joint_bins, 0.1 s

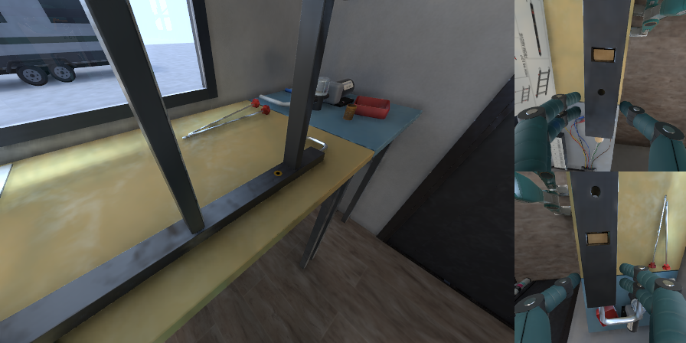R joints 71 100 -38 124 106 -98 47, 352 -357 303, 8 -6 -99, 100 1 8, 55, tips 0 -37 145, 12 35 147, -12 35 146. L joints 60 114 -37 117 109 -89 28, 347 440 305, 8 6 -99, -100 0 -8, 55, tips 0 36 146, 12 -35 146, -12 -35 146. Torso joints 472. Base. Head -40 40. Camera 173 -55 253, 59 -49 -64, -64 -77 0

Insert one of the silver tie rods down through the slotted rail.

132 127 130 125 131 122 128 114 128 128 128 128 128 128 128 128 128 131 127 132 125 130 121 128 112 128 128 128 128 128 128 128 128 128 128 128 128 128 128 128
